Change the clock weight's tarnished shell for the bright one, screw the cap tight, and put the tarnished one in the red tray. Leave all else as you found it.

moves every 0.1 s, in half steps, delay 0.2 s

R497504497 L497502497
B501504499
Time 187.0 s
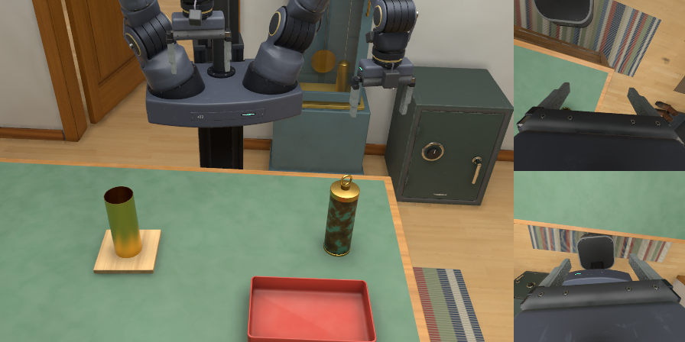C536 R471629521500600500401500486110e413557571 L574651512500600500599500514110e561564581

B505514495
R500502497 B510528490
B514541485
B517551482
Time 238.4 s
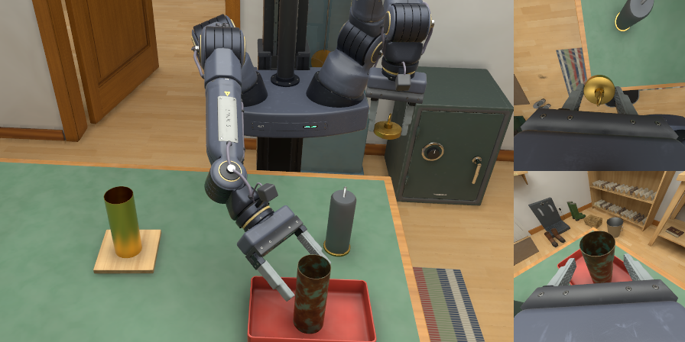C536 R525668401563547438430500429090e484608508 L572645482500600499403500524056e572559556

R437438546500514500500
R420462555500514500500
R410482561500514500500e442436549
R407494561500514500500
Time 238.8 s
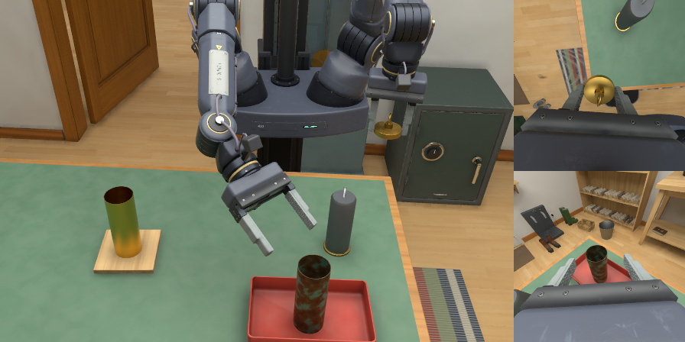C536 R516651408556546432423500436090e480589518 L572645482500600500403500524056e572559556

R404498563500514500500
R407500563502514499500
R407500561503514500500
R407500561501514502500
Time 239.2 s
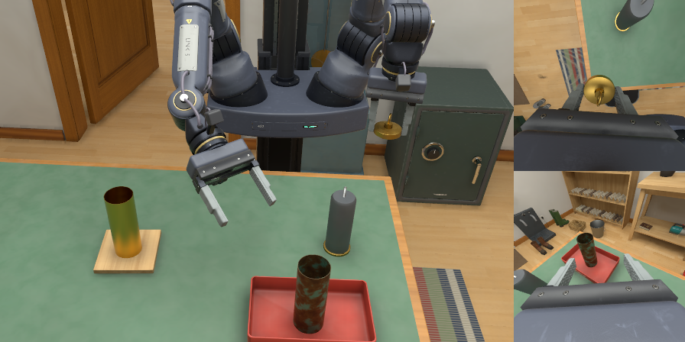C536 R497648420549546426417500445090e468577528 L572645482500600500403500524056e572559556

R407498561500514500500
R407498563500514500500
R406500562500514500500
R408500562500514500500
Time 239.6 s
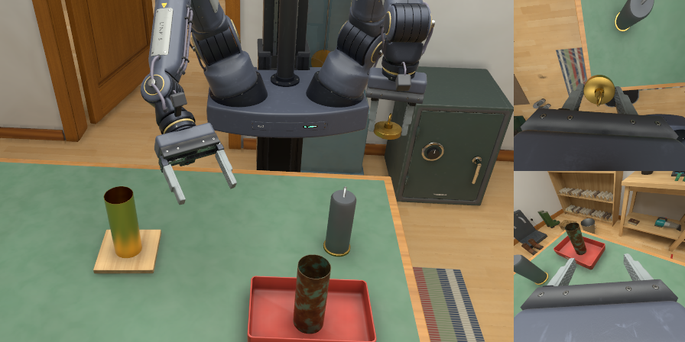C536 R479647433541547422411500454090e459570538 L572645482500600500403500524056e572559556

R410500561500514500500
R410498561500514500500
R406500562500514500500
R408502562500514500500
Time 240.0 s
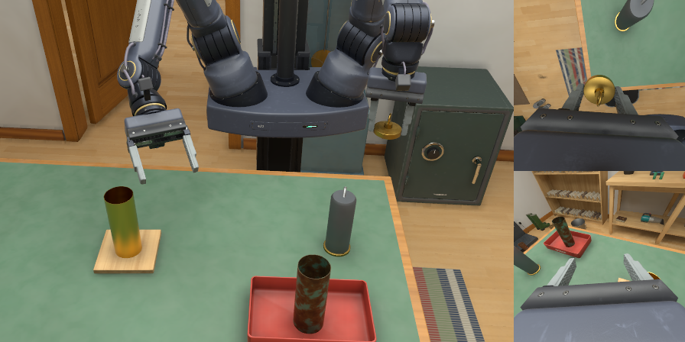C536 R460647445533547418407500463090e452566548 L572645482500600500403500524056e572559556

R412512557500514500500
R418528549500514500500
R441560526500514500500e493516470
R471590503500514500500
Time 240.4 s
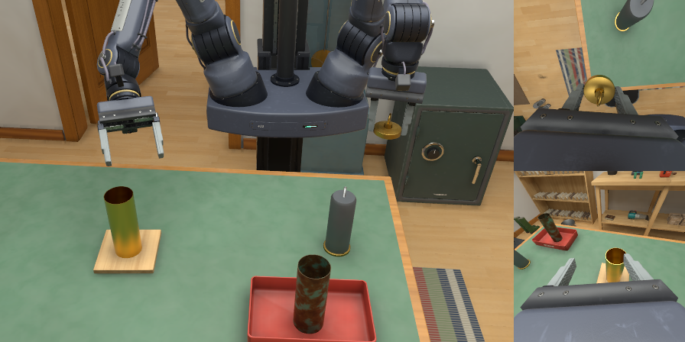C536 R441647458524546415404500473090e447563557 L572645482500600500403500524056e572559556

R492596488500514500500
R500584487500512500500
R501560492500508500500
R500536494
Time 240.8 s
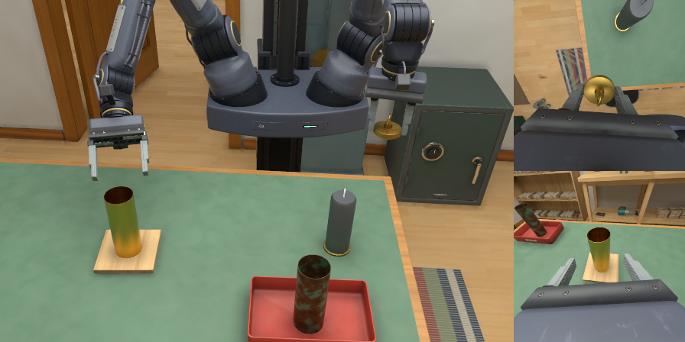C536 R433662460516546413402500482090e446569546 L572645482500600500403500524056e572559556

R499518498500502500500
hold
R500502503
hold
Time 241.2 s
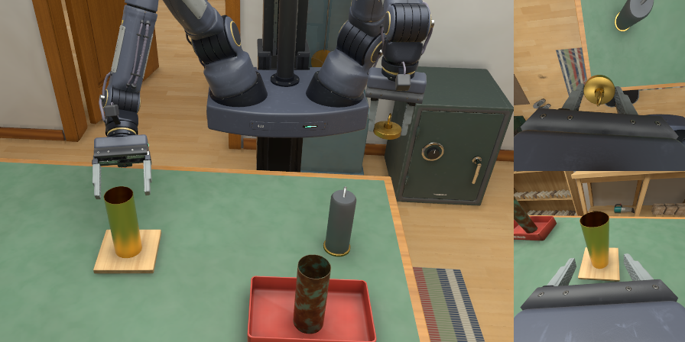C536 R433671458513546412401500486090e446575538 L572645482500600500403500524056e572559556

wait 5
R502500499
hold
hold
hold
